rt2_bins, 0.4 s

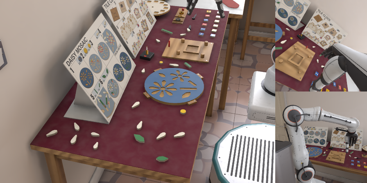R 459 -241 159, 0 0 -100, 100 0 0, 136, tips 21 -15 175, 30 148 177, 6 149 178, -18 150 173, -40 147 146. Base. Camera 241 1462 969, 26 -75 -61, -95 -31 -3

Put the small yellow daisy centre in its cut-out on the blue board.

0 128 128 117 128 128 128 0 128 128 128 128 128 128 128 128 128 128 128 128 128 128 128 128 128 128
